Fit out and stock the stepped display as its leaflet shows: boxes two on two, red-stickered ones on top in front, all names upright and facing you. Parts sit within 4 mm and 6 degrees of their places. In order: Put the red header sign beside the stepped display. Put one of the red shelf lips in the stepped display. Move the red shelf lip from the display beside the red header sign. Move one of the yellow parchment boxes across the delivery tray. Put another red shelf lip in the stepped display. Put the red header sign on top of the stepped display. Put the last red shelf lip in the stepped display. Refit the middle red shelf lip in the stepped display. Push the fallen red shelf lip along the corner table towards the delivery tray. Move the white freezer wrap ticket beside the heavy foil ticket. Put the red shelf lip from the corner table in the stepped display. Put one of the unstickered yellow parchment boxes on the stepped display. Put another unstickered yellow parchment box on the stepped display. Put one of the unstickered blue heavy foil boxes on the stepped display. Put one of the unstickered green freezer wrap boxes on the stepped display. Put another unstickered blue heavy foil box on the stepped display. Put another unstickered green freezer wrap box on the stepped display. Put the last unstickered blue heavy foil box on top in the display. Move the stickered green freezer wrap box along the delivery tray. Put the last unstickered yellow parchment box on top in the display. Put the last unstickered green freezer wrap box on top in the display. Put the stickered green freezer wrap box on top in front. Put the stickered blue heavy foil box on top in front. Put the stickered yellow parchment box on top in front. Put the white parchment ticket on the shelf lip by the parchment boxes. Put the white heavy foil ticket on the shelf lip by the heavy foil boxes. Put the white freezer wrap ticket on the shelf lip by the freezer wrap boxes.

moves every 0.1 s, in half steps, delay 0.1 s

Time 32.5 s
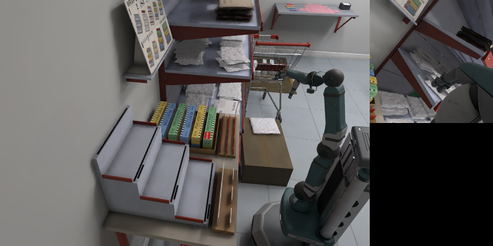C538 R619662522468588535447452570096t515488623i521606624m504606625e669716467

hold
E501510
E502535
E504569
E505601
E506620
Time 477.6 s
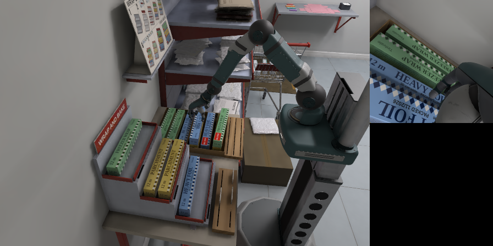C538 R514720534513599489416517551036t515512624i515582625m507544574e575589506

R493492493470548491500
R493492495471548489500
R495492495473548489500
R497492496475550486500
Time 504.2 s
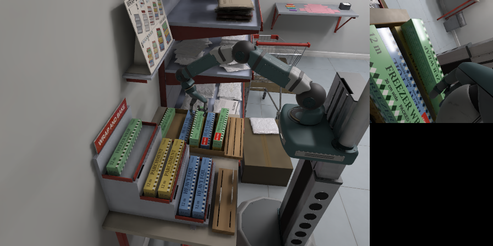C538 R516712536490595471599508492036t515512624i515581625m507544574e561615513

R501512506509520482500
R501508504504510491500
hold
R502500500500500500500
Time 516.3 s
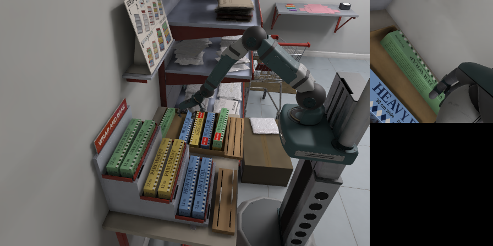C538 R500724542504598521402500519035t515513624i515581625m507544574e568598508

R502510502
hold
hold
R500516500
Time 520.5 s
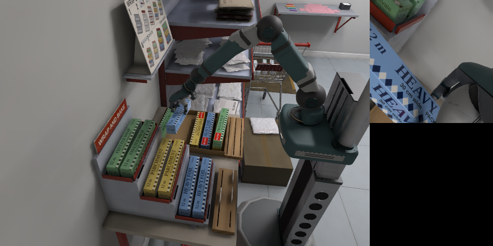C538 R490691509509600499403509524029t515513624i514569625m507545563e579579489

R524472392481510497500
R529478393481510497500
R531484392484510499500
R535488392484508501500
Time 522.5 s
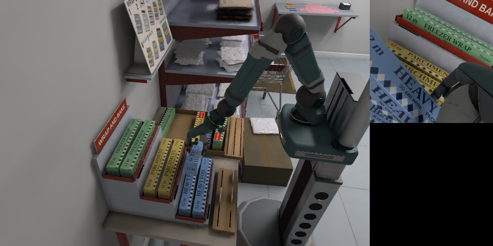C538 R508697444495596471402500518029t514513624i514569625m507545563e586574467

R490552492500498500500
R492550491
R497548486498500500500
R496548478496500501500
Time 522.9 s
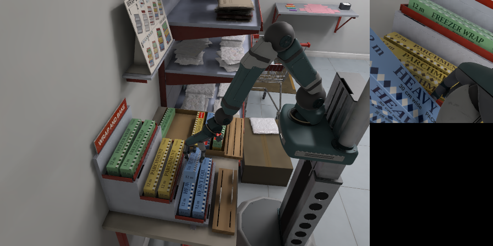C538 R507708442495595470401500517029t514513624i514569625m507545563e577580464

R495552474494500501500
R496554476494502501500
R499550482
R500540488496500501500
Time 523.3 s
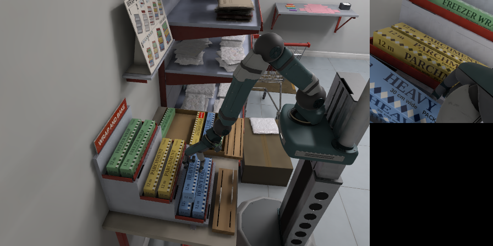C538 R506719437495594467401500517029t514513624i514569625m507545563e569589460

R501522494498500500500
hold
hold
hold
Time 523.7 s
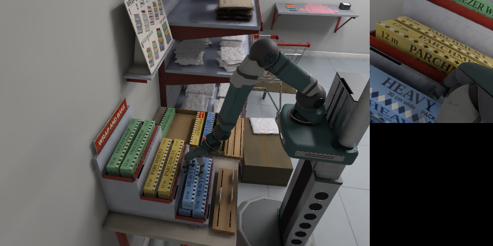C538 R506722436495594467402500517029t514513624i514569625m507545563e567591460

R502500498t500507500i501493499
R504500497t501500500i500499500
Rt500498500i500502500
R504498499498500502500t500496500i500504500
R505494503498500511500t500496500i500510500m500499503
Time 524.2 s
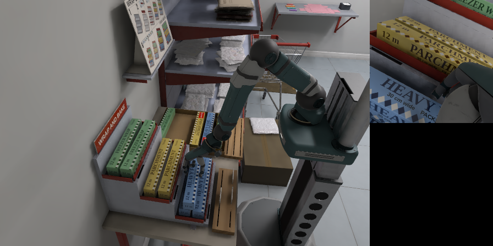C538 R506722436494594467401500517033t514510624i514571626m507545563e567591459

R507492505496500521500t501498500m500499507
R507490507494500532500t501504500i501505500m500498507
R509492506491498540500t501506500m499500506
R512494508494498546500m499500504
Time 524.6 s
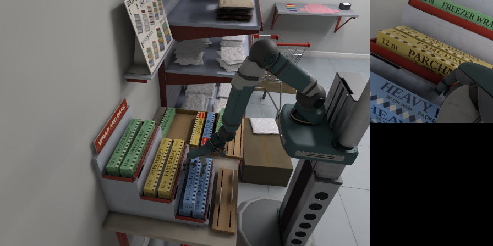C538 R507720437479591463403484517036t515510624i515580626m507543570e565594459

R514494508495496548500m500500503
R513494506496496545500t500503500m500500502
R511496506497498539500
R503498504499498525500
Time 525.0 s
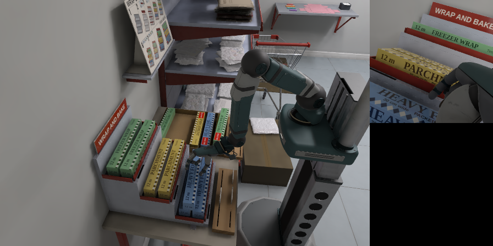C538 R508718438452578460412455516033t515513624i515580626m506543574e558604458

R493500503500500510500t500502500
R490500502
hold
R499500496
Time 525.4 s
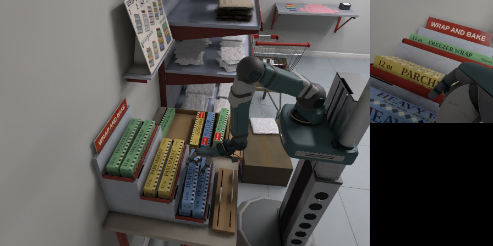C538 R507718439447575460416448516033t515514624i515580626m506543574e557606458

R502500489498498500500
R500500478494496501500
R494500469492496501500
R490500478t500499500
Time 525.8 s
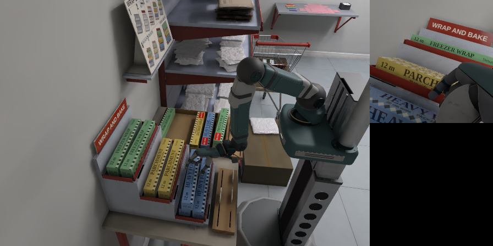C538 R507718435447573457416448516032t515515624i515580626m506543574e557607456

R486500492
R488500500
hold
R498500502502500500500
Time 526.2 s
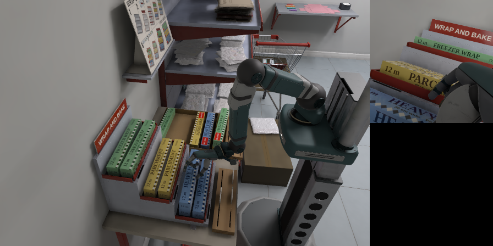C538 R505718433447573456416448516033t515513624i515580626m506543574e557608455

hold
hold
Rt499501500
R500498500
R504486499
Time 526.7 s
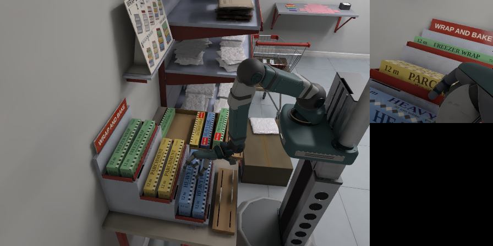C538 R505718434447573457416448515033t516513624i515580626m506543574e557607456

R510472498498500500500
R520456496
R528448495496498501500
R528450495
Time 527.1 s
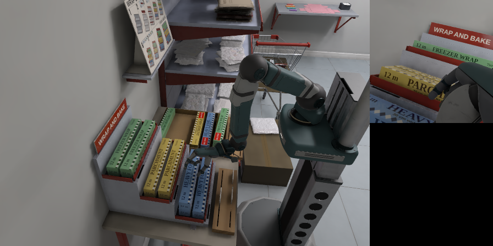C538 R507711433447572455416448515033t515514624i515580626m506543574e562600456

R524460496498498500500
R514478497
R506492497
hold
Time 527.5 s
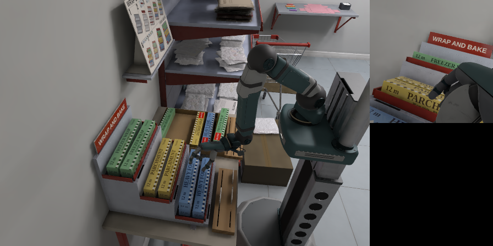C538 R512704433448572454416448515033t515514624i515580626m506543574e565594456

hold
R500498500
R500488500e498490500
R500472500e498474500
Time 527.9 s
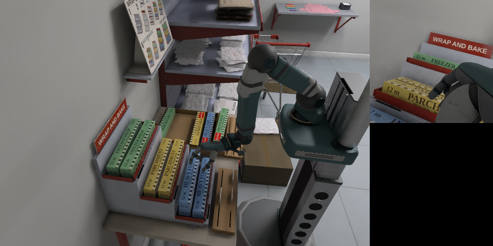C538 R512703432448572454416448515033t515514624i515580626m506543574e566594456

R500460500e498460500
R500458502e498458500
R500464500e498464500
R500478500e498480498
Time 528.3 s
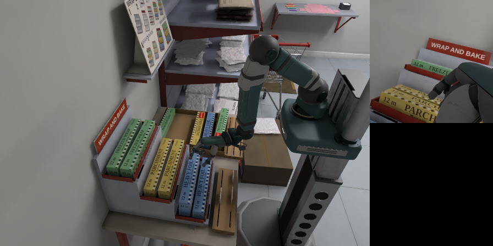C538 R512695432448572454416448515033t515514624i515580626m506543574e565585456

hold
hold
hold
hold
R499486518504504497500t500498500i500502500
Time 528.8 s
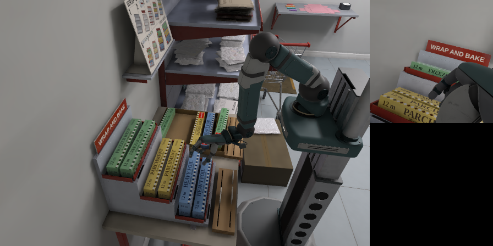C538 R512694432448572454416448515033t515514624i515580626m506543574e565584456

R495474540509506496500
R495476570519510492500
R494486597526514489500
R499498612530514486500
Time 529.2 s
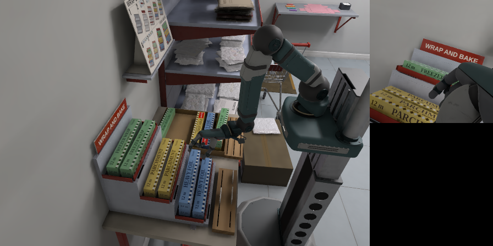C538 R511690443448578464415450515035t515512624i515581626m506543574e570576464

R501504616532514484500
R508508617529514482500
R514510617529514482500
R520510618527512481500
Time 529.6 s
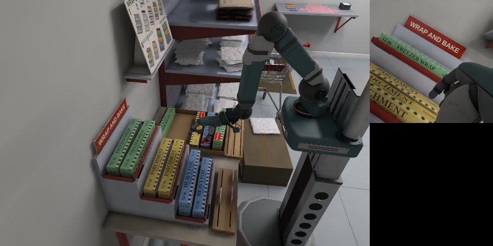C538 R512692466455588486411457514035t515512624i515581626m506543574e575571475

R526512617527512479500
R534512614524512477500
R540514613524510477500
R545516610522510476500
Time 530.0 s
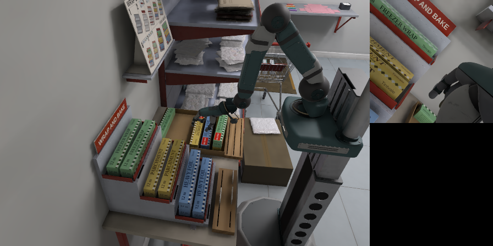C538 R518695490469595505406468514035t515512624i515581626m506543574e580567485

R551518608520508476500
R558518603520508476500
R566520600518506476500
R573524594516506477500
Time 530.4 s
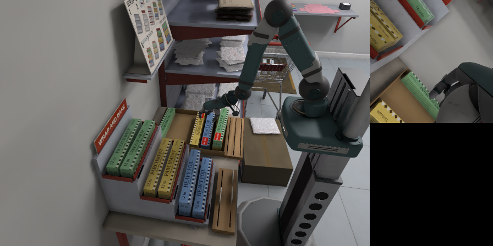C538 R530699511485597520403482516035t515512624i515581626m506543574e584566494

R577530587516506477500
R578544577512504477500
R569556564510504480500
R547558542506502487500
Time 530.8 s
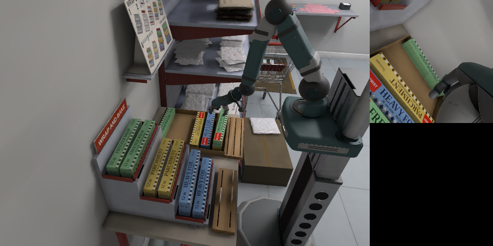C538 R545706527502596530402496518035t515512624i515581626m506543574e584570505

R527552523503502493500
R512532510
R505512503502500500500
hold
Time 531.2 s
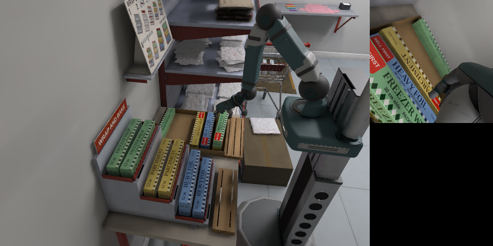C538 R550715532506595531402500519035t515512624i515581626m506543574e580576510

hold
R498518502496506501500
R499538504492510501500
R501550504494508501500
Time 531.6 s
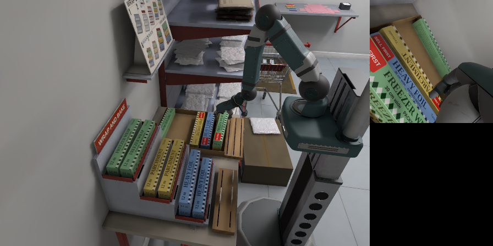C538 R550717532506595530402500522035t515512624i515581626m506543574e578579512

R500550502496504501500
R502544500
R500532500
R500518500
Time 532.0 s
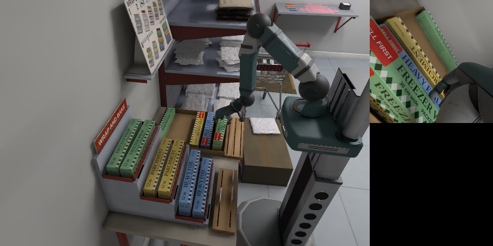C538 R550727532507596527403500525035t515512624i515581626m506543574e573588516

R500506500
hold
hold
Rt500505500i500495500
hold
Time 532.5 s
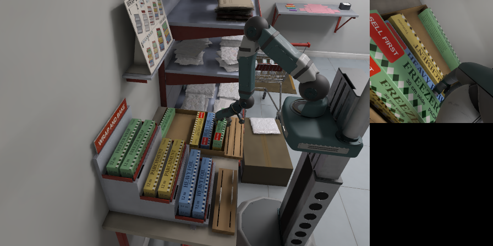C538 R550728532507596527403500524035t515512624i515581626m506543574e572589516

Rt500505500i500495500
Rt500504500i500494500
Rt500504500i500499500
Rt500502499i500497499
Rt501507499i501492499m500500498
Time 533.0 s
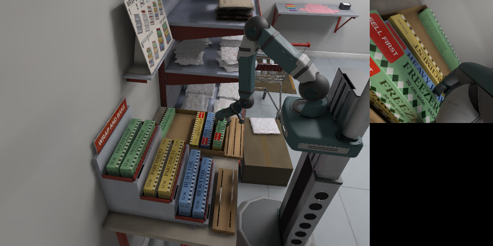C538 R550728532507596527403500524027t515518624i515576625m506543573e572588516

Rt501512498i501486498m500500497
R500488500m500500497
R500468500t501514498i501486498m500500497
R494442501m500500497
R483422505m500500497
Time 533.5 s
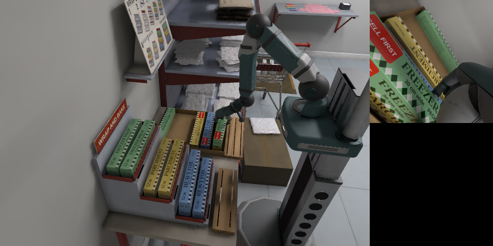C538 R550722532507596527403500524026t515518624i515574626m506544569e576582514

R459422512498498500500m500500497
R432442517498496500500
R408466519498494500500i502487497m500500497
R398484521498492500500
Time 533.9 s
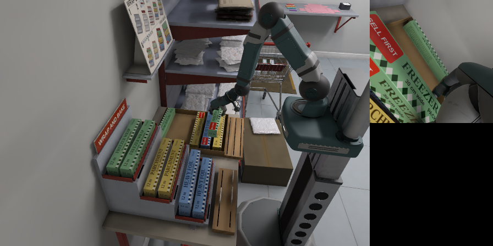C538 R537710535506596527402500522026t515518624i515574626m506544566e581573507

R399502517498492500500
R408520511498494500500m500501498
R430536505498496500500
R460544502
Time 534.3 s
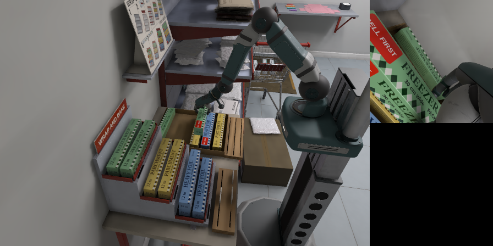C538 R519714538506597525402501518026t515518624i516574625m506544563e574580507

R486536499
R498516498
hold
hold
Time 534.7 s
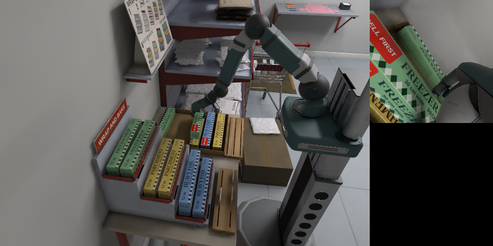C538 R517718538505597525402501517026t515518624i516574625m506545563e571584509

R500518498500500502500
R497536496
R497546496
R498542498
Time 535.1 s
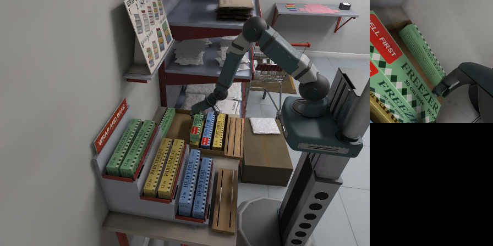C538 R516724538504597525401500517026t515518624i516574625m506545563e568589510

R500528498
R502512498
hold
hold
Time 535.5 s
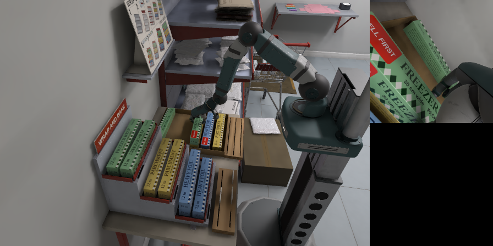C538 R516728538504597525401500517026t515518624i516574625m506545563e566592511

hold
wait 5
R500502500t500507499i500493499
Rt500499500i500499500
Rt500498500i500502500
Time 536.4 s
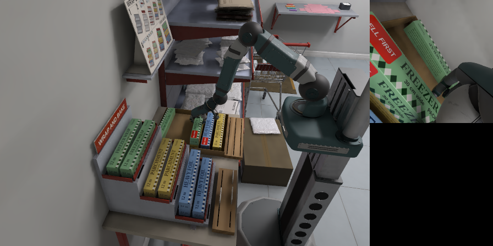C538 R516728538504597525401500517028t515517624i515575625m506545563e566592511

Rt500496500i500504500
Rt500495500i500505500m500499503
Ri500505500m500500506
Rt501498500i500502500m500499507
Rm500500506
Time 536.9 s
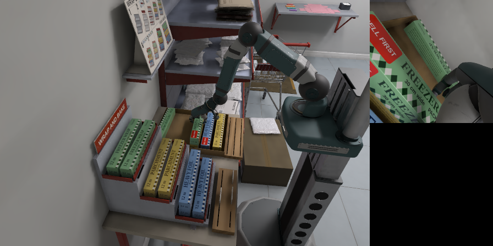C538 R516728538504597525401500517035t515512624i515581625m506544567e566592511

Rm500500505
hold
Rm500500502
Rt500501500
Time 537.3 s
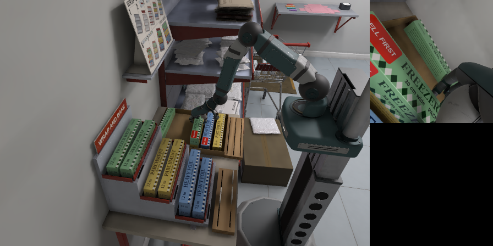C538 R516728538504597525401500517035t515512624i515581625m506544574e566592511

hold
R502486500t500503500i500497500
R502462500t500507500i500493500m500500498
R520444498t500503500i500497500m500500501
R552438494504500499500t500499500i500502500m500500501
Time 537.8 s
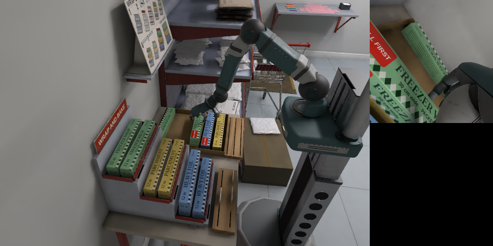C538 R518722538504597525402500517028t516517624i515576625m506544573e569587509

R586452490506502499500
R607476486506502499500
R609506484506502497500
R601532483506502497500
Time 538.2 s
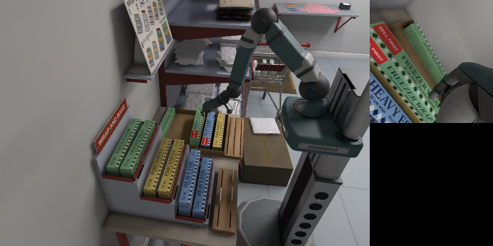C538 R537716534505595529402499518032t515514624i515580625m506544574e577578509

R577546488
R544552494
R516542499502500500500
R504522501
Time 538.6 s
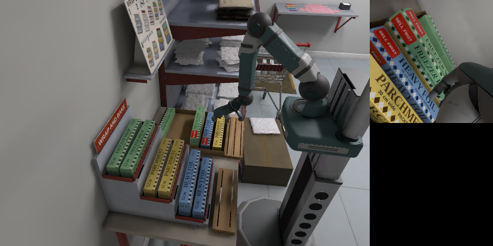C538 R548725533506595532402500519032t515514624i515580625m506544574e573586515

hold
R500500500
hold
R500508500
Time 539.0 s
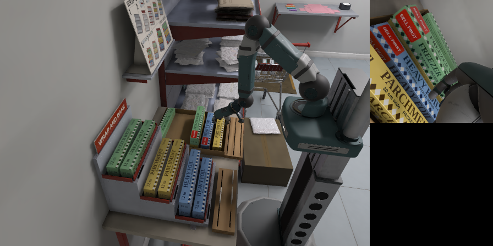C538 R548726533506595532402500519032t515514624i515580625m506544574e572587515

R500522500
R500536500
R500542500
R500540500
